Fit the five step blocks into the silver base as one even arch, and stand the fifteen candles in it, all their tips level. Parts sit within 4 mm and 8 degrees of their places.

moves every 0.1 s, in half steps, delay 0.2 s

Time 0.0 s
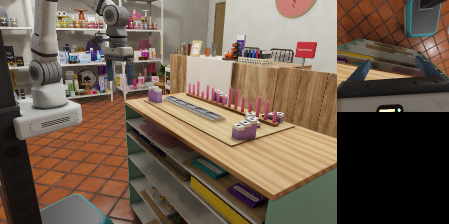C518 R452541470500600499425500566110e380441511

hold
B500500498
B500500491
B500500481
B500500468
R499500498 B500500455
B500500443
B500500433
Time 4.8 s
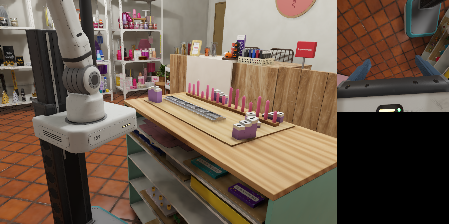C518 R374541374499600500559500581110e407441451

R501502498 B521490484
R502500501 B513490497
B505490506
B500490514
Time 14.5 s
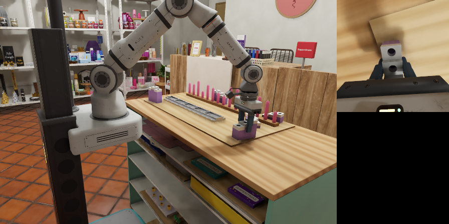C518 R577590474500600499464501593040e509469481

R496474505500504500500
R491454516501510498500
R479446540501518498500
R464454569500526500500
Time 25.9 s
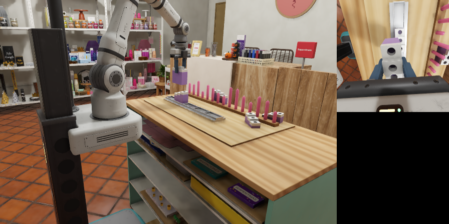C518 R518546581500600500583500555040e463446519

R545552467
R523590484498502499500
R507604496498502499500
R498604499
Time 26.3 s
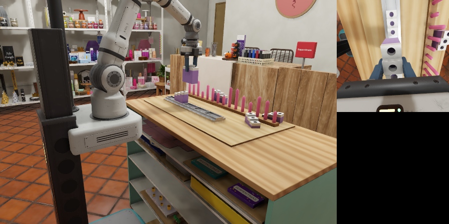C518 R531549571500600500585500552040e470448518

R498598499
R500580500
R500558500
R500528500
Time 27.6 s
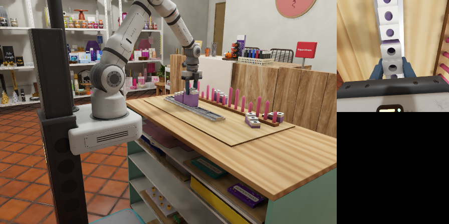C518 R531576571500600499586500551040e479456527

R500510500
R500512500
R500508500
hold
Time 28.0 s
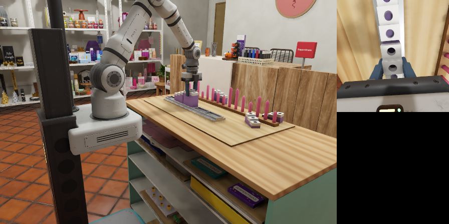C518 R531579572500600499586500551040e481457528

hold
R500502500500500500516
hold
hold
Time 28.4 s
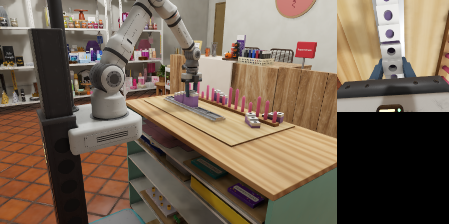C518 R531579572500600499586500551040e481457528

hold
R499486498
R500464500
R502434501
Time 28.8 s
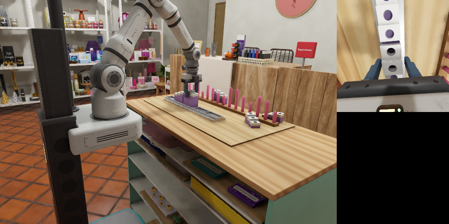C518 R531579572500600499586500551056e481457528

R503410503
R520406512
R547420526500502500500
R574448541
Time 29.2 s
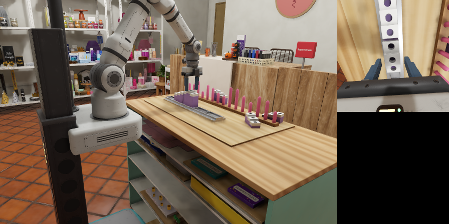C518 R532568572500600500586500551056e476453524

R589474552
R595490555
R597496556
R597498554
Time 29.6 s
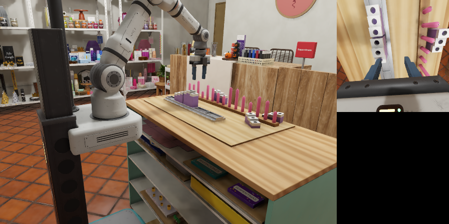C518 R545555579500600499586500551056e481456526

R595498553
R593508555502502499500
R589526552
R574552541
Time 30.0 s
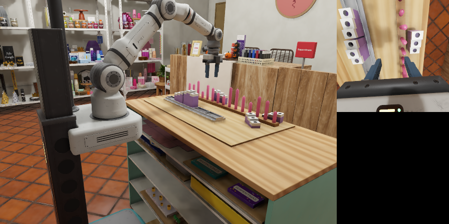C518 R567555592500600499586501550056e498476538

R550576529
R527580516
R512568508
R504544501
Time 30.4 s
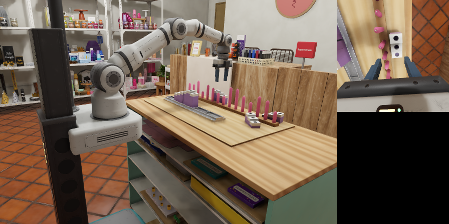C518 R580567599500600500587500550056e508494544

R500520500
hold
hold
hold
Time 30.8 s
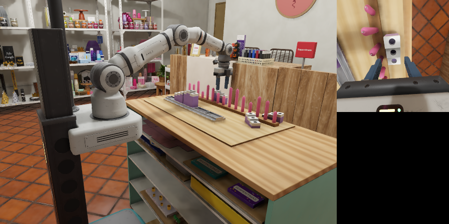C518 R581575600500600500587500550056e509497545

hold
hold
R499498502
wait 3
R502520499
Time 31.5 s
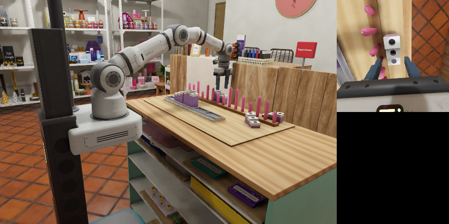C518 R581574600501600500587499550056e509497545

R502540499
R502552499
R501550498
R501548498
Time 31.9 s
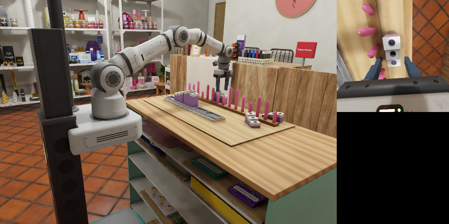C518 R581578600500600500587500550056e509499545

R500542500
R500526500
hold
hold
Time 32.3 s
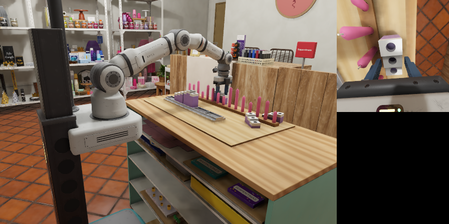C518 R582588600500600500587500550056e511503546

hold
R500500500498500499460
R500500500498500499460
R499500502500500500460
R500498500
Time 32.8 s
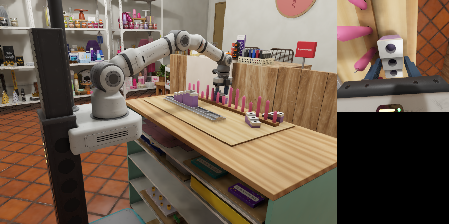C518 R582590600501600499587500550056e511503546

R500498500500500500460
R498498499500500500460
hold
R500492500
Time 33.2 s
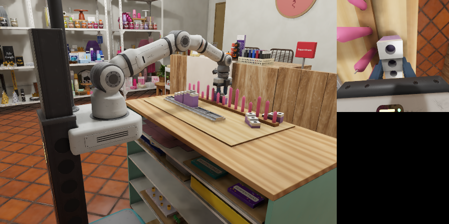C518 R582590600501600499587500550040e511503546

R500482500
R500458500
R500434500
R500408500
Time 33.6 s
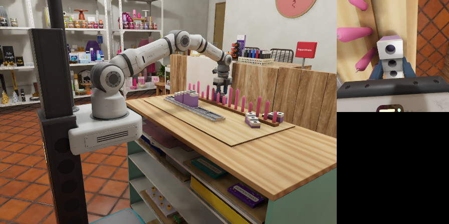C518 R582588600501600500587500550040e511503546

R499392498
R493388490
R486392477
R471408457
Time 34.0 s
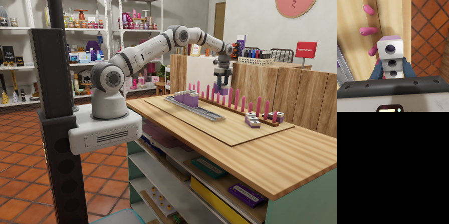C518 R582572600501600500587500550040e509496545

R455426438
R443448420
R439466412
R436480408499498502500
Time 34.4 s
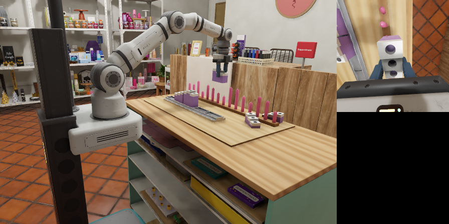C518 R575552590501600500587499550040e499474534

R436484408
R435484407
R436484408
R436488409
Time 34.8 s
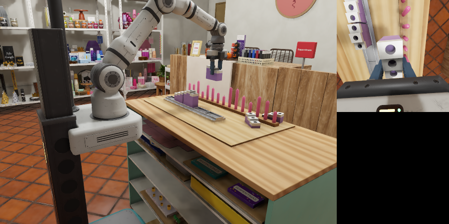C518 R563548574501600500586499551040e490461525

R439498412
R450532428
R464568449
R484596475
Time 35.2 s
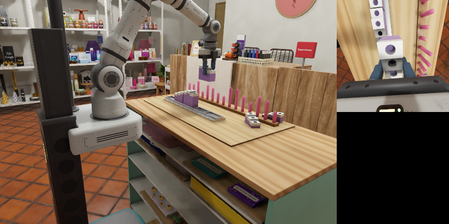C518 R549547553501600500586499551040e475448511

R496606491
R501608498
R500602500
R498584499501498498500
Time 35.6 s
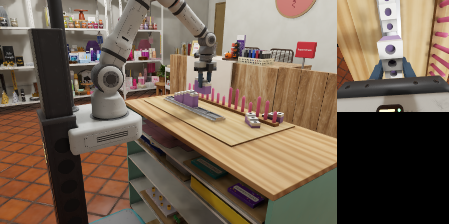C518 R545566548500600500586500551040e482452514

R500560500
R498530499
hold
hold
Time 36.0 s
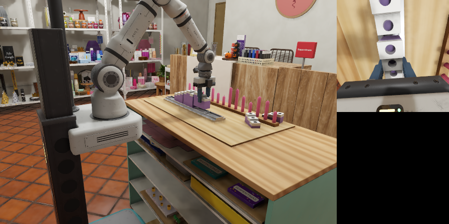C518 R545582548501600500586500552040e489457517

hold
hold
R499502504
R496504505
R496508505
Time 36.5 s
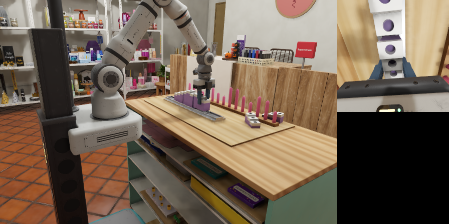C518 R545583548501600500586499552040e489457518

R498508501
R498510499
R498510499
R498512499
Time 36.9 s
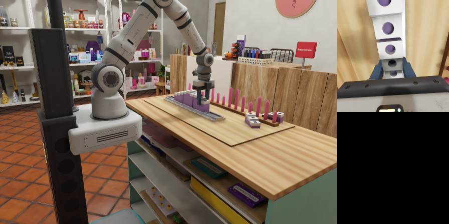C518 R545584549501600500586499552040e489458518

R500514500
R500506500
hold
hold
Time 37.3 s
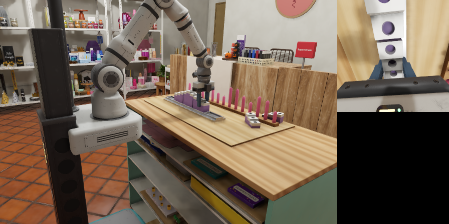C518 R545587549501600500586499552040e490459519

R500502500500500500522
hold
hold
hold
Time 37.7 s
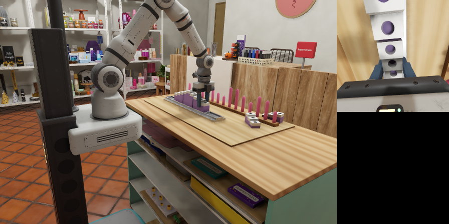C518 R545587549501600500586500552047e491459519

hold
hold
R500486500
R500464500500502500500
R500436500500506500500
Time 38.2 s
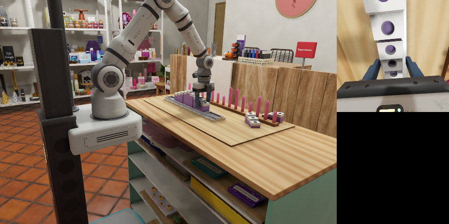C518 R545587549501600500586500552062e490459519

R501412498500512500500
R519414484500518500500
R546438463500520500500
R571476447499518502500
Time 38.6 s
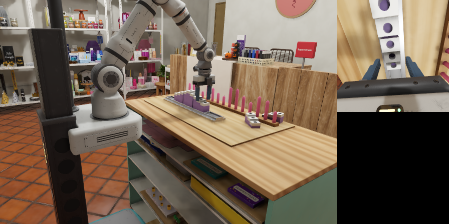C518 R545573548501600500589499547062e483453514

R581508440499518502500
R582524436500518500500
R583528434500520500500
R583530434499520498500
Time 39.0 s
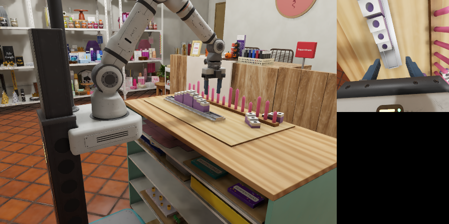C518 R559569538500600500594500534062e491457510

R584532436499518498500
R582530438500518500500
R582528436500518500500
R580528435499518498500
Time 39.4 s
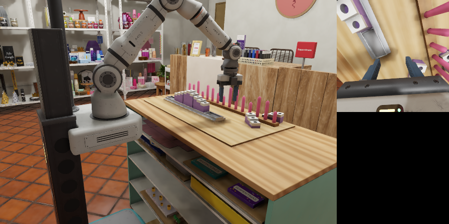C518 R574575526500600499597500523062e501463506

R579528439499518498500
R569524447500516500500
R553520459500512500500
R532512474501508498500
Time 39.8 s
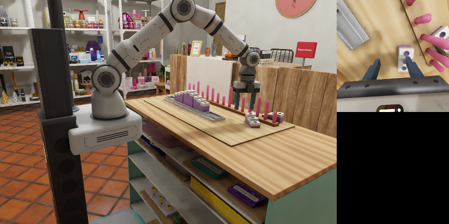C518 R591580513500600499600500510062e512474501

R513504489
hold
hold
hold
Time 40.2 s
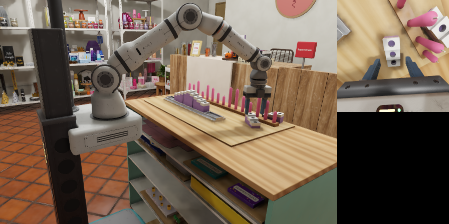C518 R599583507500600500600500503062e518480498

hold
R500520500
R500540500
R498552499499500502500
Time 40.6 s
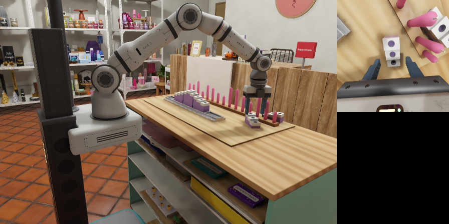C518 R599584507501600500600499503062e518480498

R500544500
R498526499
R500508500
hold
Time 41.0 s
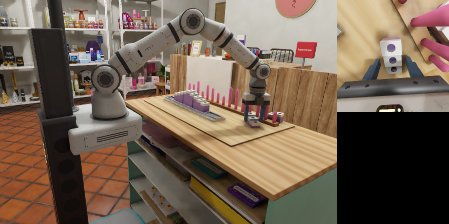C518 R599593507500600499600500503062e521484499

hold
R500500500500500500460
R500500500500500500460
R500500500500500500460
R500500500500500500460
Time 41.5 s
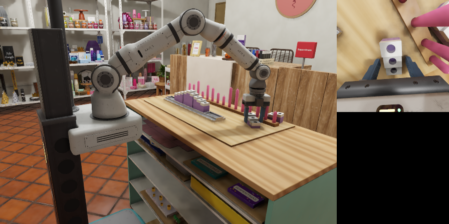C518 R599593507500600499600500503062e521485499

R500500500500500500460
R498498499500500500460
hold
hold
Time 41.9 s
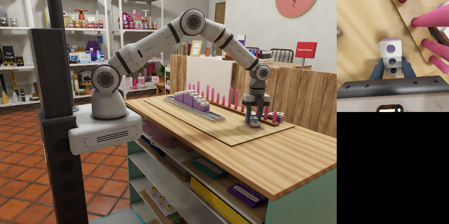C518 R599593507500600499600500503040e521485499

hold
R500494500
R499484502
R492464506
R478450511500498500500
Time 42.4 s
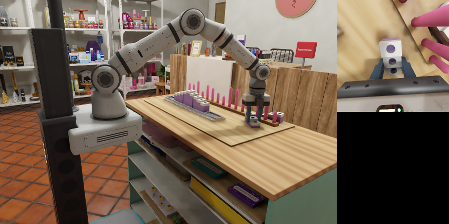C518 R598592507500600499600500503040e521484499

R452450524500488500500
R427460538500476500500
R410474546500468500500
R406486548500466500500
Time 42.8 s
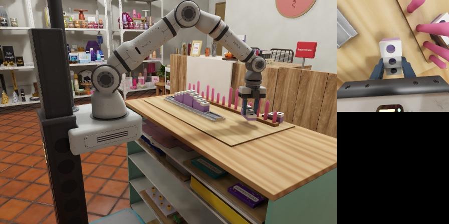C518 R592584510500600499600500509040e516477500

R406492548500466500500
R406496548499466502500
R409502545499466502500
R418510541501468502500
